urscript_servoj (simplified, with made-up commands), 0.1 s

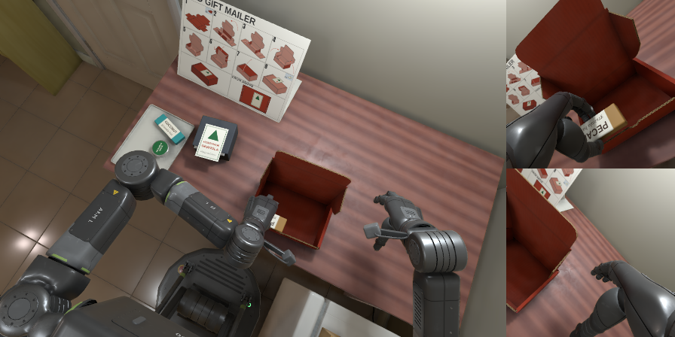R joints 73 61 -50 97 77 -89 18, 488 -342 1126, -17 -1 -99, 96 22 -17, 96, tips 15 -12 123, 21 105 124, 4 106 126, -13 107 121, -28 104 102. L joints 75 4 -85 107 39 -104 95, 396 -86 1006, 0 0 -100, -100 -3 0, 38, tips 15 -20 125, 24 -72 126, 6 -73 125, -10 -41 61, -21 -40 55. Torso joints 369. Base. Camera 273 -99 1870, 26 12 -96, 44 -90 1
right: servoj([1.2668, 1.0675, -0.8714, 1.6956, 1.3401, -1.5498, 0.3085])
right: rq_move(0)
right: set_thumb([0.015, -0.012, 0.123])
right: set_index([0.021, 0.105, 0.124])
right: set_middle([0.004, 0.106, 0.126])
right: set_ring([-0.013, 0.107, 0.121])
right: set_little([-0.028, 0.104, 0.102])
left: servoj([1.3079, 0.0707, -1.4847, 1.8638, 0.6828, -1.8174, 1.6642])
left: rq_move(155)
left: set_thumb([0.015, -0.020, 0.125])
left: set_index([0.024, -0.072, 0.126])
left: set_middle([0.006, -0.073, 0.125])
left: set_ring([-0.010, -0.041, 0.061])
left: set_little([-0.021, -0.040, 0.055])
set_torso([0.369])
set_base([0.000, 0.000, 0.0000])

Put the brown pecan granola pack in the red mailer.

right: servoj([1.2672, 1.0660, -0.8720, 1.6964, 1.3391, -1.5501, 0.3104])
left: servoj([1.3295, -0.0187, -1.5161, 1.6723, 0.6828, -1.7267, 1.6483])
left: rq_move(193)
left: set_thumb([0.015, -0.024, 0.123])
left: set_index([0.024, -0.070, 0.125])
left: set_middle([0.006, -0.071, 0.124])
set_base([0.000, 0.000, -0.0003])
